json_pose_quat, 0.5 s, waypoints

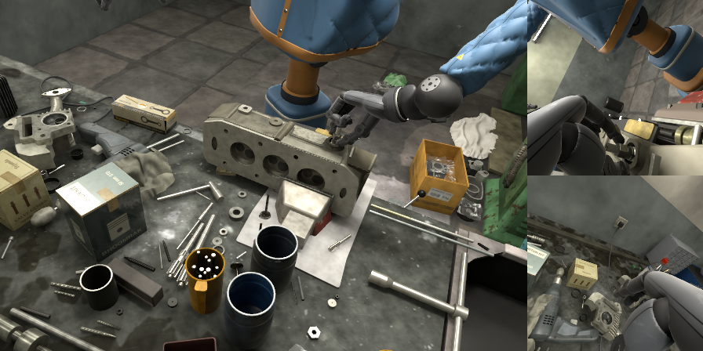R 524 79 366, 0 0 -100, 100 0 0, 96, tips 17 -13 122, 29 106 123, 6 107 125, -18 107 121. L 221 427 182, 40 -19 -90, 2 98 -20, 9, tips 16 -29 123, 25 -65 126, 6 -44 75, -13 -40 66. Camera 712 892 647, -42 -61 -68, -87 49 9
{"right": {"position": [0.524, 0.079, 0.366], "rotation": [0.000, -0.707, -0.707, 0.002], "gripper": 0.096, "thumb": [0.017, -0.013, 0.122], "index": [0.029, 0.106, 0.123], "middle": [0.006, 0.107, 0.125], "ring": [-0.018, 0.107, 0.121]}, "left": {"position": [0.221, 0.427, 0.182], "rotation": [0.205, -0.011, 0.974, -0.100], "gripper": 0.009, "thumb": [0.016, -0.029, 0.123], "index": [0.025, -0.065, 0.126], "middle": [0.006, -0.044, 0.075], "ring": [-0.013, -0.040, 0.066]}}

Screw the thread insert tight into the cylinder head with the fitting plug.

{"right": {"position": [0.523, 0.079, 0.366]}, "left": {"position": [0.218, 0.425, 0.182], "rotation": [0.226, -0.299, 0.926, -0.036], "index": [0.025, -0.064, 0.125]}}
